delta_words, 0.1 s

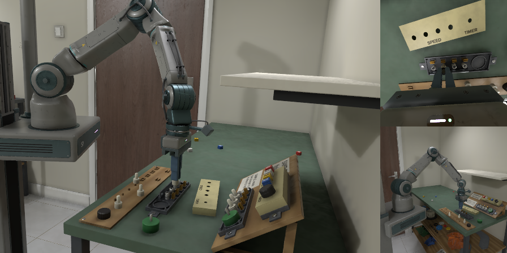R -23 313 810, 0 100 0, -31 0 -95, 7. Base. Camera 1164, 1 20 98, 100 -6 0

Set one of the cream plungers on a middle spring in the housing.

R down 6 tipaway 0 close 7 B500500500
